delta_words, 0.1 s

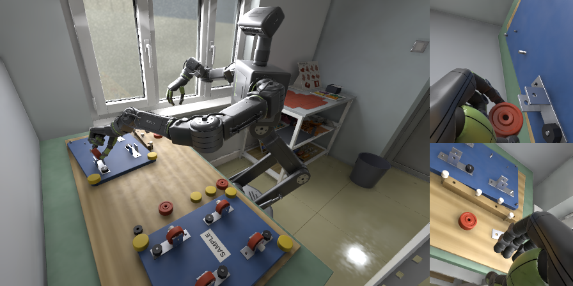R -184 391 1047, 1 100 -1, -88 0 -47, 27, tips 15 26 125, 21 67 125, 4 68 125, -12 68 122, -28 70 109. L -416 458 620, -42 81 -40, 79 11 -61, 27, tips 15 -18 124, 16 -74 125, 6 -45 63, -10 -43 56, -22 -42 51. Base. Camera 565, 4 52 85, 100 -8 0

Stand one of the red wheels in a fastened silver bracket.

R right 0 close 1t500500500i500499500m500499500r500500500l500500500 L left 9 away 15 tipnear 8 cw 4 tipleft 3 close 15t501482497i502517496m500500500r500500500l501501500 B500500500
